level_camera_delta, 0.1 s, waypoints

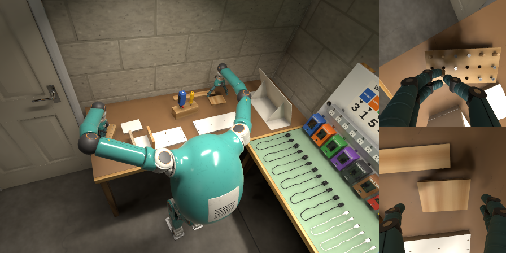R 367 1166 1320, 6 99 -9, 95 -3 31, 126, tips 0 -81 142, 12 80 143, -12 80 144. L -393 1146 824, -5 100 -4, 16 5 99, 1, tips 0 10 145, 12 -9 147, -12 -7 146. Base. Camera 1234, 9 77 64, 99 -12 0

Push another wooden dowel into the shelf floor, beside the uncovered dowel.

R500500500500499500500t500500500i500500500m500500500 L569446507500500500499t500499499i500502499m500500500 B500499500
